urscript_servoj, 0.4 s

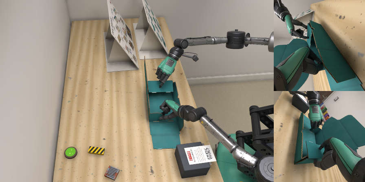R joints 80 24 -61 64 93 -56 -55, 669 -22 77, 26 16 -95, 20 96 21, 26, tips 15 20 124, 15 78 125, 7 44 70, -10 41 62, -22 40 56. L joints 67 53 -65 100 54 -35 -35, 643 168 39, 65 17 -74, -31 95 -6, 0, tips 16 -37 124, 17 -49 125, 6 -45 62, -10 -43 56, -22 -41 51. Torso joints 187. Base. Camera 608 916 1001, 14 -67 -73, -97 -23 2
servoj([1.3886, 0.4148, -1.0647, 1.1244, 1.6176, -0.9779, -0.9577]) # right
rq_move(187) # right
set_thumb([0.015, 0.020, 0.124]) # right
set_index([0.015, 0.078, 0.125]) # right
set_middle([0.007, 0.044, 0.070]) # right
set_ring([-0.010, 0.041, 0.062]) # right
set_little([-0.022, 0.040, 0.056]) # right
servoj([1.1647, 0.9254, -1.1340, 1.7422, 0.9454, -0.6108, -0.6062]) # left
rq_move(255) # left
set_thumb([0.016, -0.037, 0.124]) # left
set_index([0.017, -0.049, 0.125]) # left
set_middle([0.006, -0.045, 0.062]) # left
set_ring([-0.010, -0.043, 0.056]) # left
set_little([-0.022, -0.041, 0.051]) # left
set_torso([0.187])
set_base([0.000, 0.000, 0.0000])

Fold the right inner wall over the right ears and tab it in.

servoj([1.3975, 0.4031, -1.0774, 1.0780, 1.6140, -1.0211, -1.0110]) # right
rq_move(235) # right
set_thumb([0.016, 0.028, 0.123]) # right
set_index([0.017, 0.062, 0.123]) # right
set_middle([0.006, 0.044, 0.069]) # right
set_little([-0.021, 0.039, 0.056]) # right
servoj([1.1687, 0.9176, -1.1372, 1.7313, 0.9540, -0.6157, -0.6122]) # left
set_thumb([0.022, -0.056, 0.118]) # left
set_index([0.021, -0.030, 0.116]) # left
set_ring([-0.010, -0.043, 0.055]) # left
set_little([-0.021, -0.041, 0.051]) # left
set_torso([0.186])
set_base([0.000, 0.000, 0.0001])
